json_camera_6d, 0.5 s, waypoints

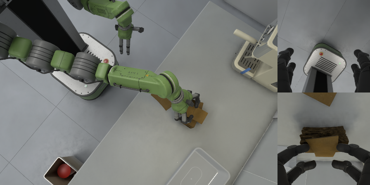R 227 81 831, 55 43 71, 46 -87 17, 52, tips 18 -35 133, 18 33 131, -18 24 129, -18 -24 129. L -64 -288 1049, 1 19 98, -15 97 -19, 126, tips 18 74 147, 18 -74 147, -18 -74 147, -18 74 147. Camera 1702, -2 -19 -98
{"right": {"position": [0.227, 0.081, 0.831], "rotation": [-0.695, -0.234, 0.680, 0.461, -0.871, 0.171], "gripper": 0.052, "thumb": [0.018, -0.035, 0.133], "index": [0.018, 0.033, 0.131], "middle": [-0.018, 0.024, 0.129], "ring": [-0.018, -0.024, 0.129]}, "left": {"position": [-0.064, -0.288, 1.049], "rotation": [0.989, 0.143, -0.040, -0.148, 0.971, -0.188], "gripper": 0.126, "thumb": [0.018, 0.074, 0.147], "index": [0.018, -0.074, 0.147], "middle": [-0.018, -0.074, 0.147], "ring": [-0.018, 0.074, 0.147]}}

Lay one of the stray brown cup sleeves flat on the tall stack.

{"right": {"position": [0.227, 0.082, 0.833], "rotation": [-0.693, -0.232, 0.683, 0.459, -0.872, 0.169], "gripper": 0.036, "thumb": [0.018, -0.029, 0.131], "index": [0.018, 0.023, 0.129], "middle": [-0.018, 0.024, 0.129], "ring": [-0.018, -0.024, 0.129]}, "left": {"position": [-0.064, -0.288, 1.049], "rotation": [0.989, 0.143, -0.040, -0.148, 0.971, -0.187], "gripper": 0.126, "thumb": [0.018, 0.074, 0.147], "index": [0.018, -0.074, 0.147], "middle": [-0.018, -0.074, 0.147], "ring": [-0.018, 0.074, 0.147]}}
